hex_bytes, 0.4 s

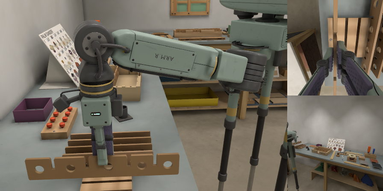R -93 332 475, 0 100 0, -5 0 100, 5. Base. Camera 455, -1 38 93, 100 1 0

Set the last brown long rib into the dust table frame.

7D8C2A6A080B7F2A56FFF800800800
